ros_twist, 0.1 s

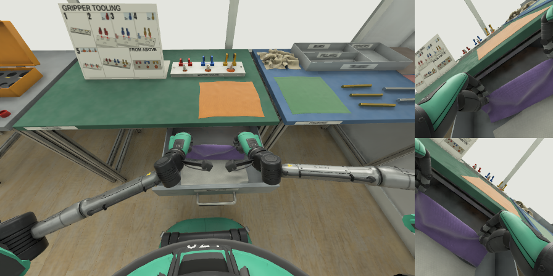R 445 -148 753, 34 8 -94, 94 5 34, 0, tips 14 44 123, 21 54 126, 4 53 125, -13 48 122, -28 50 109. L 450 50 755, 34 -9 -94, -94 6 -35, 0, tips 15 -45 124, 20 -59 126, 4 -56 124, -12 -53 121, -28 -55 109. Base. Head -3 46. Camera 149 -4 1248, 57 -3 -82, -5 -100 1

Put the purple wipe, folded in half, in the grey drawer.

right_twist: {linear: {x: -0.032, y: 0.003, z: -0.029}, angular: {x: -0.04, y: 0.15, z: 0.00}}
right_gripper: {position: 0.000}
right_thumb: {thumb_x: 0.000, thumb_y: 0.000, thumb_z: 0.000}
right_index: {index_x: 0.000, index_y: 0.000, index_z: 0.000}
right_middle: {middle_x: 0.000, middle_y: 0.000, middle_z: 0.000}
right_ring: {ring_x: 0.000, ring_y: 0.000, ring_z: 0.000}
right_little: {little_x: 0.000, little_y: 0.000, little_z: 0.000}
left_twist: {linear: {x: -0.033, y: 0.002, z: -0.024}, angular: {x: 0.01, y: 0.14, z: 0.00}}
left_gripper: {position: 0.000}
left_thumb: {thumb_x: 0.000, thumb_y: 0.000, thumb_z: 0.000}
left_index: {index_x: 0.000, index_y: 0.000, index_z: 0.000}
left_middle: {middle_x: 0.000, middle_y: 0.000, middle_z: 0.000}
left_ring: {ring_x: 0.000, ring_y: 0.000, ring_z: 0.000}
left_little: {little_x: 0.000, little_y: 0.000, little_z: 0.000}
cmd_vel: {linear: {x: 0.000, y: 0.000}, angular: {z: 0.00}}
head: {pan: 0.00, tilt: 0.00}
